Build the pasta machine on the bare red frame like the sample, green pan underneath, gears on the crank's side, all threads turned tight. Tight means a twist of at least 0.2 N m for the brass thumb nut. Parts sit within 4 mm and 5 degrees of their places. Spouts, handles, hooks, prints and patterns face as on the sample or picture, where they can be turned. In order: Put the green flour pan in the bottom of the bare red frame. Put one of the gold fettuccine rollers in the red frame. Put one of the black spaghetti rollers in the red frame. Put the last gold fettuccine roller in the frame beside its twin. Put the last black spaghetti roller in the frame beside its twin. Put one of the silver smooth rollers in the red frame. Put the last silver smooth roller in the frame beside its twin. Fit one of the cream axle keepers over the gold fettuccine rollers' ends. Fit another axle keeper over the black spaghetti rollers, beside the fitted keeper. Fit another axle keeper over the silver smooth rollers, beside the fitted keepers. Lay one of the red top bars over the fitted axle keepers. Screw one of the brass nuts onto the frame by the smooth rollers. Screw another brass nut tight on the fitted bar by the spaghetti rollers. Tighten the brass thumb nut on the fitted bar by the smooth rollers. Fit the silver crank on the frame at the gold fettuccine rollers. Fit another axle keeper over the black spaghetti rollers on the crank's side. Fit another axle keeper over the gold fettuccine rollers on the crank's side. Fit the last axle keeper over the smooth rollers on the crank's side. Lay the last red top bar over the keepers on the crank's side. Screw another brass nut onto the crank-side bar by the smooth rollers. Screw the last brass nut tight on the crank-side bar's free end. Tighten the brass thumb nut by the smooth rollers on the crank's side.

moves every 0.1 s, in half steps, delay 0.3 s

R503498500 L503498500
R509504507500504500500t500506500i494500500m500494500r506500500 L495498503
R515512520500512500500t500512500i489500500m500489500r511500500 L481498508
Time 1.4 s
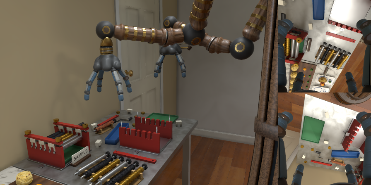C513 R543549596500600500417500444195t500390679i609500679m500609679r391500679e623514537 L461558515500600500583500556195t500610679i610500679m500390679r390500679e563494535

R522522530500518500500t500511500i489500500m500489500r511500500 L459498516
R526530538500520500500t500508500i489500500m500489500r511500500 L435498525
R526536538502520501500t500505500i489500500m500489500r511500500 L417496531
R524538534502518501500t500505500i489500500m500489500r511500500 L406496535
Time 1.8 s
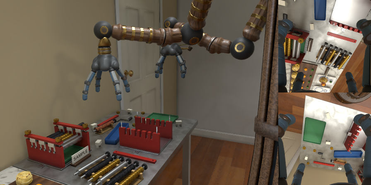C513 R547553601501600500412500453176t500402679i598500679m500598679r402500679e623514538 L454558517501600500583500556195t500610679i610500679m500390679r390500679e558493536

R522540527500516500500t500506500i489500500m500489500r511500500 L409496535
R517542521500514500500t500507500i489500500m500489500r511500500 L417496531e421464507
R513544516502510501500t500508500i489500500m500489500r511500500 L437494525e441468504
R514544511502506501500t500508500i489500500m500489500r511500500 L461494517
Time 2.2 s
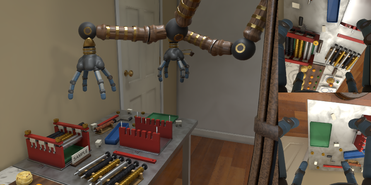C513 R551562608501600500406500465155t500410679i584500679m500584679r416500679e626515540 L434558525502600499583499556195t500610679i610500679m500390679r390500679e539487537

R512542507502504501500t500509500i489500500m500489500r511500500 L483496509
R508542503t500509500i489500500m500489500r511500500
R503540502500502503500t500509500i488500500m500488500r512500500
R502540501t500509500i488500500m500488500r512500500 L503498500
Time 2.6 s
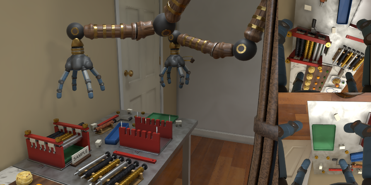C513 R552571611500600500405500469134t500419679i572500679m500572679r428500679e629516540 L426558528501600500583499556195t500610679i610500679m500390679r390500679e529482538

R503540500500500500500t500510500i488500500m500488500r512500500
R502540497t500511500i487500500m500487500r513500500
R501540498t500512500i487500500m500487500r513500500
R503540500t500513500i487500500m500487500r513500500
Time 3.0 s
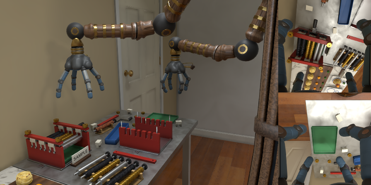C513 R552581611500600500405500470108t500431679i558500679m500558679r442500679e630516541 L425558528500600500583500556195t500610679i610500679m500390679r390500679e529482538

R506538499t500513500i487500500m500487500r513500500
R506538499t500513499i487500499m500487499r513500499
R503540500t500513499i486500499m500486499r514500499
R503540500t500513500i487500500m500487500r513500500e487496500
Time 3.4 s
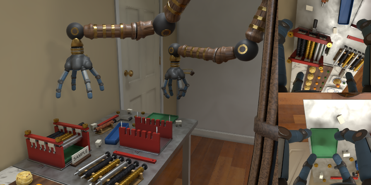C513 R552590611500600500405500470076t500447679i543500679m500543679r457500679e630516541 L425558528500600500583500556195t500610679i610500679m500390679r390500679e530482538

R503540500t500512500i495500500m500495500r505500500
R501540498t500512500i495500500m500495500r505500500
R501538498t500504500i497500499m500497499r503500499
R501538498t500505497i487500495m500487495r513500495
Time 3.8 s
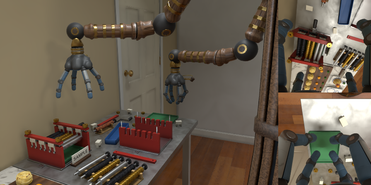C513 R553600611500600500405500470046t500463679i529500679m500529679r471500679e629516541 L425558528500600500583500556195t500610679i610500679m500390679r390500679e530483538

R503538500t500502500i499500500m500499500r501500500
R503540500t500503501
R504536498
R504530498t500502499i497500499m500497499r503500499
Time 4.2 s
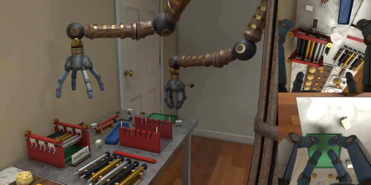C513 R552609611500600500405500470030t500471677i521500677m500521677r479500677e628515542 L425558528500600500583500556195t500610679i610500679m500390679r390500679e530483538

R503518500t500509495i486500493m500486493r514500493
R503506500t500502500i501500500m500501500r499500500
hold
hold
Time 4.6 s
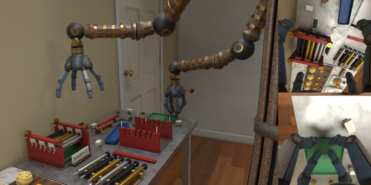C513 R552616611500600500405500470026t500475677i520500677m500520677r480500677e626514543 L425558528500600500583500556195t500610679i610500679m500390679r390500679e530483538

Ri504500502m500504502r496500502
hold
hold
R506498499 L506494499
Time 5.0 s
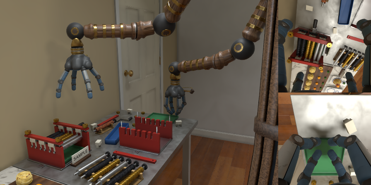C513 R552616611500600500405500470032t500474679i526500679m500526679r474500679e627515543 L425558528500600500583500556195t500610679i610500679m500390679r390500679e530483538

hold
hold
hold
R503500500
R501512498
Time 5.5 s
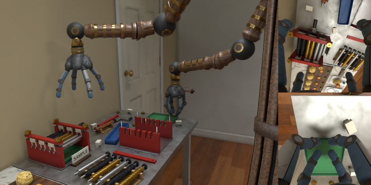C513 R553616611500600500405500470032t500474679i526500679m500526679r474500679e627515543 L426558528500600500583500556195t500610679i610500679m500390679r390500679e530483538

R501526498
R503536500
R503540500
R504534498
R503520500
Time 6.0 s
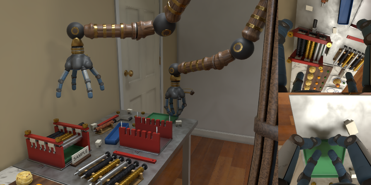C513 R553620611500600500405500470032t500474679i526500679m500526679r474500679e625514545 L426558528500600500583500556195t500610679i610500679m500390679r390500679e530483538

R501508498 L504498498
hold
hold
hold
